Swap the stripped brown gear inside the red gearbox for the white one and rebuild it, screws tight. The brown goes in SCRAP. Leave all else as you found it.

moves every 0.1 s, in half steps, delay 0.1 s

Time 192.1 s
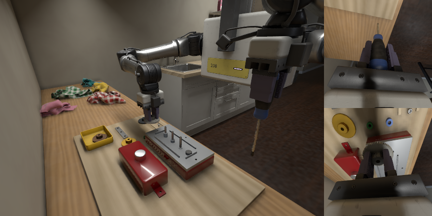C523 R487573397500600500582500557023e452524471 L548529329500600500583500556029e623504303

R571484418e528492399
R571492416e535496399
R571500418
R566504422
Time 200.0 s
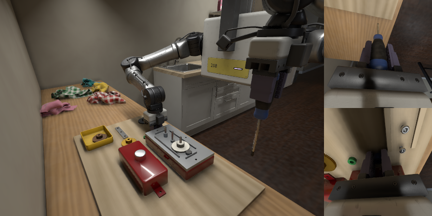C523 R486601414500600500582500557017e453538486 L548529329500600500583500556029e623504303

hold
R498494499
R500482500
R500460500
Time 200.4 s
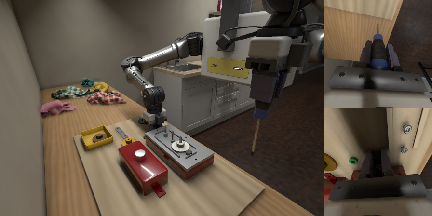C523 R486600414500600500582500557017e453537486 L548529329500600500583500556029e623504303

R500446500
R498438499e490464501
R499440497e490462497
R505444491
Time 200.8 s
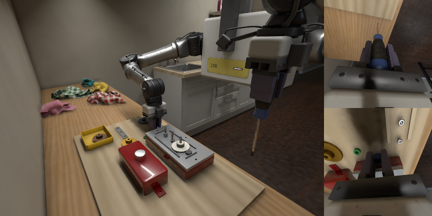C523 R486589414500600500582500557017e451530486 L548529329500600500583500556029e623504303

R512448479
R523448458
R532450438
R542458420
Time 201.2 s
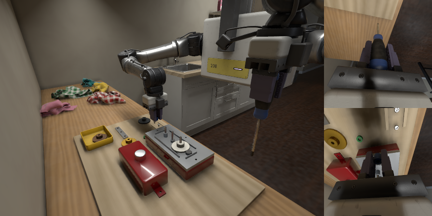C523 R490579408500600500582500557017e451526477 L548529329500600500583500556029e623504303

R548468412
R552480405
R553490404e535492396
R553498404
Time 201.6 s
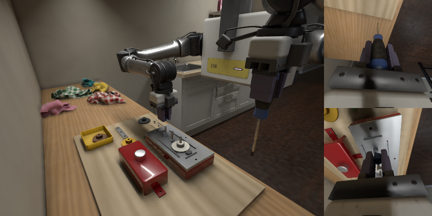C523 R499573390500600500582500557017e457524456 L548529329500600500583500556029e623504303

R550502409
R541508426
R529512447
R514514471
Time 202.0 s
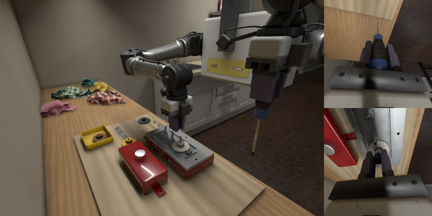C523 R509573373500600500582500557017e465525440 L548529329500600500583500556029e623504303

R504512489
R499508497
hold
hold
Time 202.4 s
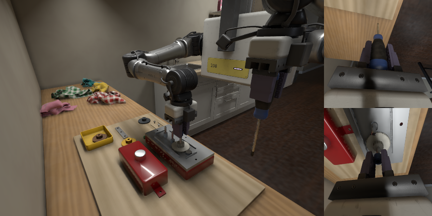C523 R510575370500600500582500557017e467526439 L548529329500600500583500556029e623504303

R500500500
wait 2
R502502501
R502504501
R500508500
R500510500
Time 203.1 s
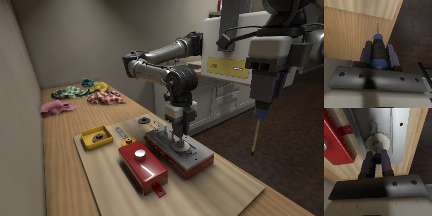C523 R510576370500600500582500557017e467526439 L548529329500600500583500556029e623504303

R500510500
R500510500
R500510500
hold
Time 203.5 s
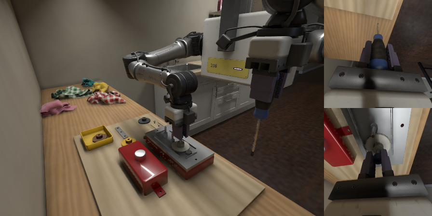C523 R510578370500600500582500557017e467528439 L548529329500600500583500556029e623504303

hold
hold
R500504500
R500510500
R500518500
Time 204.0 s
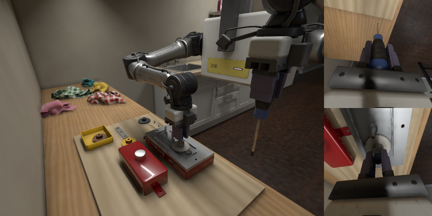C523 R510579370500600500582500557017e467528439 L548529329500600500583500556029e623504303

R500520500
R500516500
R500510500500500500513
R500506500
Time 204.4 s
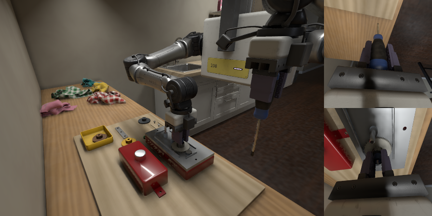C523 R510583370500600500582500557017e467530439 L548529329500600500583500556029e623504303

hold
hold
R500498500
R500492500
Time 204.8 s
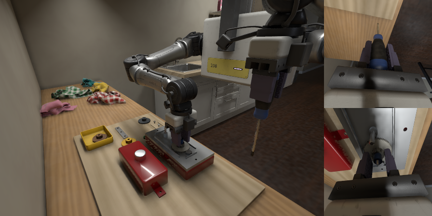C523 R510583370500600500582500557030e467530439 L548529329500600500583500556029e623504303

R500482500
R500472500
R498464499
R495466502
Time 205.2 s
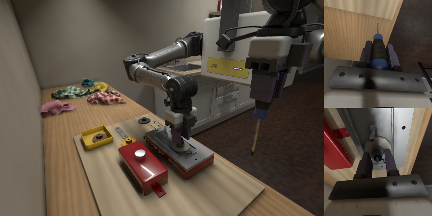C523 R510579370500600500582500557030e467528439 L548529329500600500583500556029e623504303

R490472506500500500512
R473480515
R454486525
R430494537e465484556
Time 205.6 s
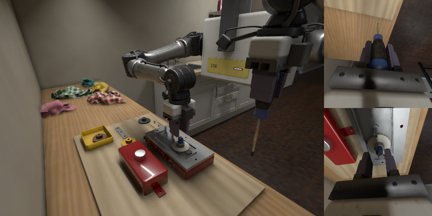C523 R507574372500600500582500557037e464525443 L548529329500600500583500556029e623504303

R416500545
R408508547
R409514548
R410522546
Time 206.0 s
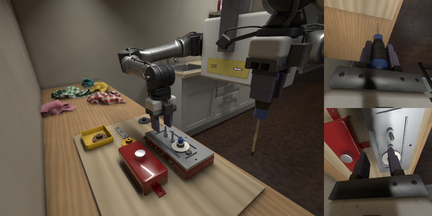C523 R490574381500600500582500557042e456524458 L548529329500600500583500556029e623505303

R410528546
R412536547
R416540545
R423544540
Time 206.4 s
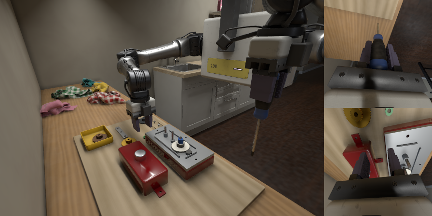C523 R471580391500600500582500557042e453527471 L548529329500600500583500556029e623505303

R435546535e496512537
R454540525e497506526
R472530514e499508513
R488516505
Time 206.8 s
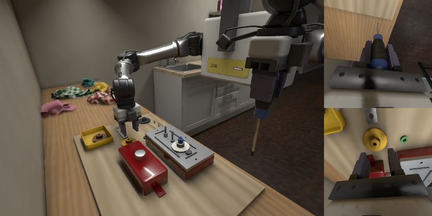C523 R459589397500600500582500557042e452529477 L548529329500600500583500556029e623504303

hold
hold
hold
hold
R500506500
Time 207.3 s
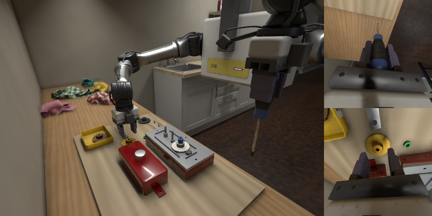C523 R458590397500600500582500557042e452529477 L548529329500600500583500556029e623504303

R498516499
R498528499
R500534500
R500536500
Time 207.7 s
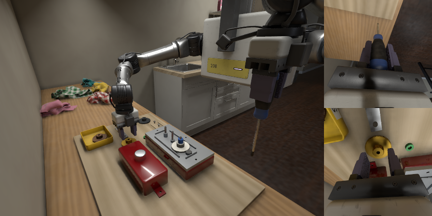C523 R458595397500600500582500557042e453532477 L548529329500600500583500556029e623504303

R500532500
R501522498
R501514498
hold
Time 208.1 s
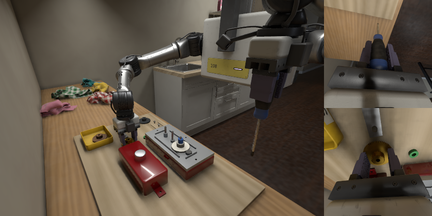C523 R458600397500600500582500557042e453534476 L548529329500600500583500556029e623504303

hold
hold
R500500500500500500460
R500500500500500500460
R500500500500500500460
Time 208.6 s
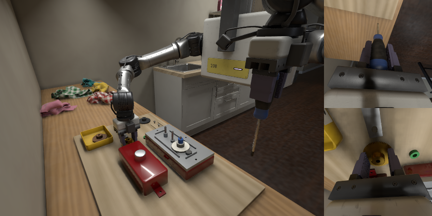C523 R458600397500600500582500557040e454535476 L548529329500600500583500556029e623504303

R500500500500502500460
hold
hold
hold
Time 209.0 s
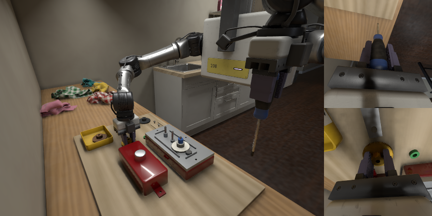C523 R458600397500600500583500556024e454535476 L548529329500600500583500556029e623504303

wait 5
R500490500
R500478500
R500458500
R504442497
R516426493
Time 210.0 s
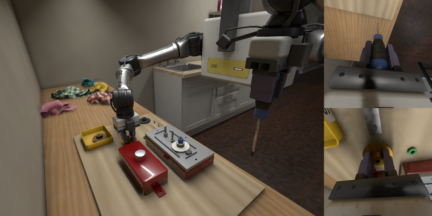C523 R459595397500600500583500556024e453531477 L548529329500600500583500556029e623504303

R527420488e493458492
R550428480e496462477
R568440471e501472464
R587452466e507486454
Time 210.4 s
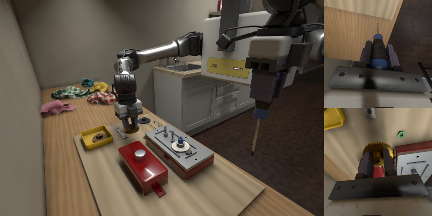C523 R466580394500600500583500556024e452524473 L548529329500600500583500556029e623505303

R594458463e511484442
R597470460
R597478460
R596488462
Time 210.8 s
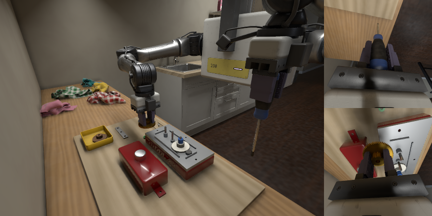C523 R485572387500600500583500556024e455522460 L548529329500600500583500556029e623504303

R591498463
R570508472
R549512481
R524514490
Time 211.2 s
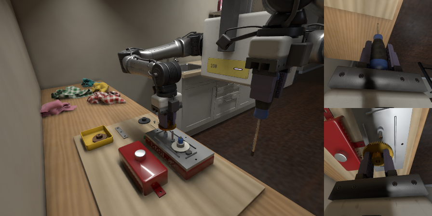C523 R502572380499600500583500556024e460524449 L548529329500600500583500556029e623504303

R509512496
hold
hold
hold
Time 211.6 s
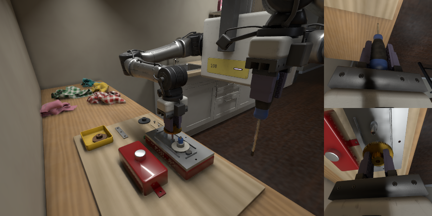C523 R504575379500600500583500556024e461526448 L548529329500600500583500556029e623504303

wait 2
R500500500
hold
R500504500
R500506500
R500508500
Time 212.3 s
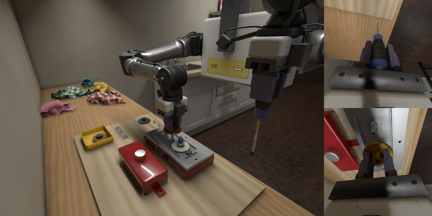C523 R504575379500600500583500556024e461526449 L548529329500600500583500556029e623504303

R500508500
R500510500
R500508500
R500504500
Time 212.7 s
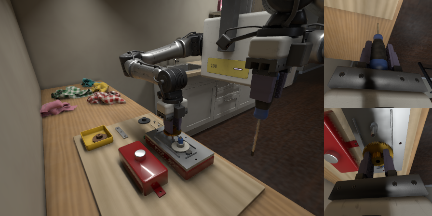C523 R504577379500600500583500556024e461527449 L548529329500600500583500556029e623504303

hold
R500500500
hold
R500500500
R500504500
R500510500
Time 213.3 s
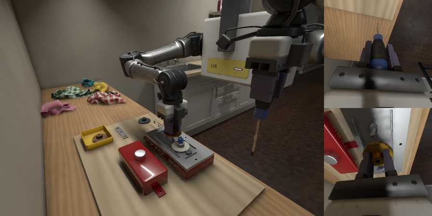C523 R504578379500600500583500556024e461528449 L548529329500600500583500556029e623504303

R500518500
R500524500
R498526499
R500522500
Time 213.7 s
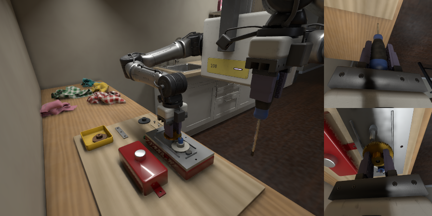C523 R504582379500600500583500556024e462530449 L548529329500600500583500556029e623504303

R500516500
R500510500500498500513
hold
hold
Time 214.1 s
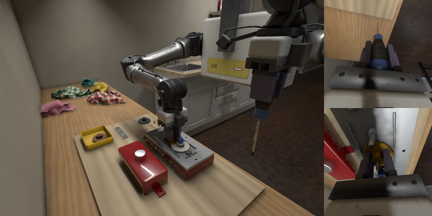C523 R504585379500600500582500557024e462532449 L548529329500600500583500556029e623504303

hold
hold
hold
hold
R500492500
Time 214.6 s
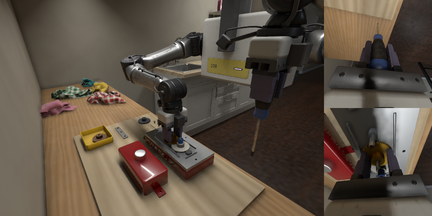C523 R504585379500600500582500557037e462532449 L548529329500600500583500556029e623504303

R500482500
R500468500e496478500
R498460499e494470499
R498458499
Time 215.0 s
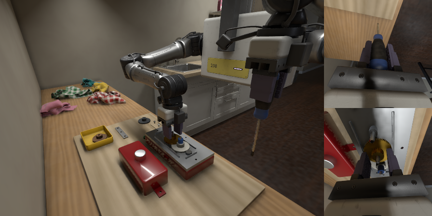C523 R504579379500600500582500557037e461528449 L548529329500600500583500556029e623504303

R496466503
R488474514
R472484526
R453492545
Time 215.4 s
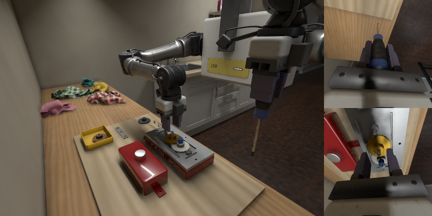C523 R501574382500600500582500557037e459524452 L548529329500600500583500556029e623504303

R436500558
R429510566
R429522566
R433538563
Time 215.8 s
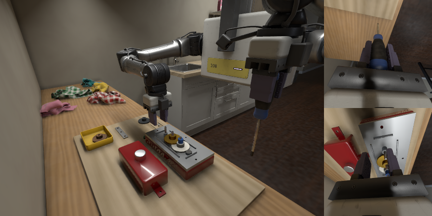C523 R488576394500600500582500557037e453525468 L548529329500600500583500556029e623504303

R435548560
R448558549e493516562
R462560536
R478552520
